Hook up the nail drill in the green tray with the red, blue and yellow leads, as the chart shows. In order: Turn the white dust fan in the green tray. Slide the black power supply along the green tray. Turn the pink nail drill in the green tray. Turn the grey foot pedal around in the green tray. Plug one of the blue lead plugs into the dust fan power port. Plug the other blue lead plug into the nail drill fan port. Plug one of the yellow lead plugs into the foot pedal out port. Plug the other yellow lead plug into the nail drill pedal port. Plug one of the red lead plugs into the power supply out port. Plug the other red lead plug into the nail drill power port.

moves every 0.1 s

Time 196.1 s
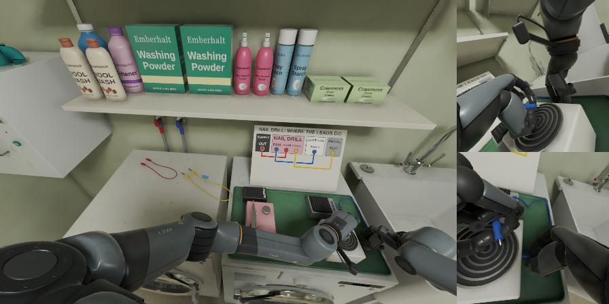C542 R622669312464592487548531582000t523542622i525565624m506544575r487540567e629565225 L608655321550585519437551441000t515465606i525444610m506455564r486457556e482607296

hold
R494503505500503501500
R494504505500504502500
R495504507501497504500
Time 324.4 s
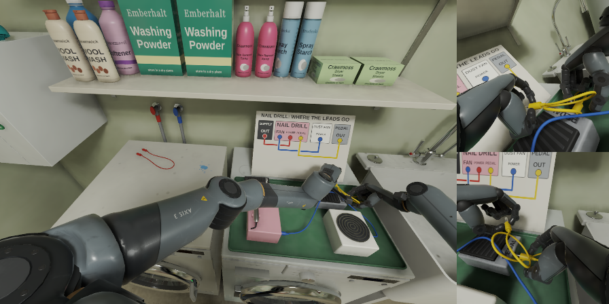C542 R625651348445584505518506598012t517526623i525565625m506544575r487541567e618589241 L608643364539589522447541426000t516466606i525443609m506455563r486457556e497584304

R502503502t504510500i499490497
Rt502512499i499490497
Ri499490497
Rt501508499
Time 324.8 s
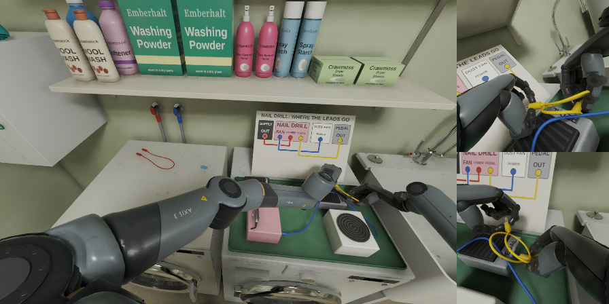C542 R625651348445584505518505598000t521537624i525562624m506544575r487541567e618589241 L608643364539590522447541426000t516466606i525443609m506455563r486457556e497584304

Rt502512497
Rt503516495
Rt504518494
Ri499489496
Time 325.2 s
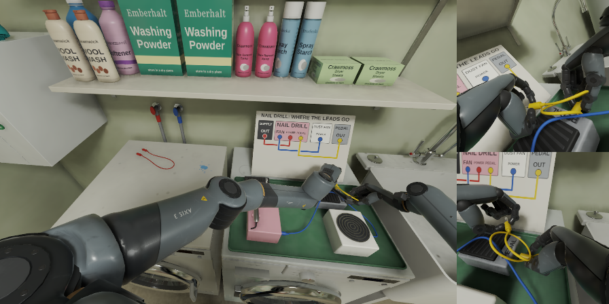C542 R625651348445584505518506598000t522540624i525564625m506544575r487541567e618589241 L608643364539589522448541426000t516466606i525443609m506455563r486457556e497584304

Rt504517494
hold
hold
hold
hold
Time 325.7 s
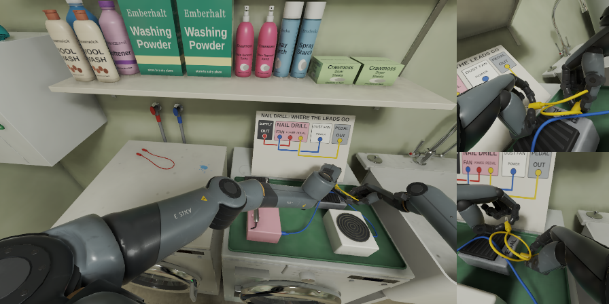C542 R625651348445584505518506598000t522541624i525565625m506544575r487541567e618589241 L608643364539589522447541426000t516466606i525443609m506455563r486457556e497584304

R502504503
hold
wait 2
R500504503
R499504503
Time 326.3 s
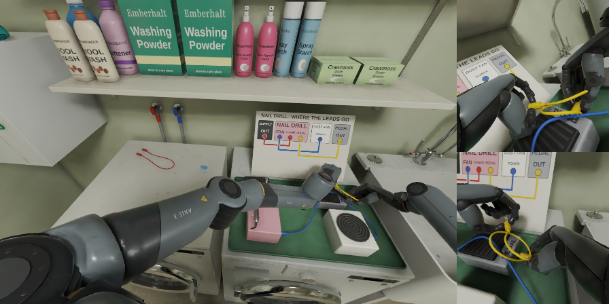C542 R625651348446584505518505598000t522541624i525565625m506544575r487541567e618589241 L608643364539589523448541426000t516466606i525443609m506455563r486457556e497584304

R498504502499503500500
R497504501499505500500
R498504504500498500500
R498504508500492501500
